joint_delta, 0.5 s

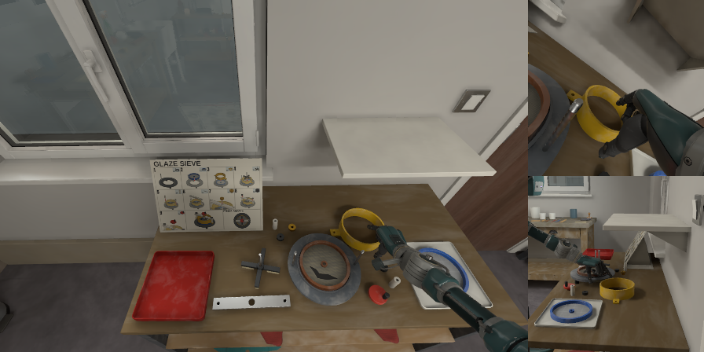R joints 2 55 -30 76 -10 -6 72, 524 -420 77, 35 1 -94, 94 -3 35, 62, tips 15 -4 125, 18 100 126, 6 45 88, -10 40 66, -22 39 59. Torso joints 857. Base. Camera 133 -10 821, 71 -3 -71, -4 -100 0

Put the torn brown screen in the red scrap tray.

R505528479529519484508504t500498499i498495499m501499486r500500500l500500500 B500500500
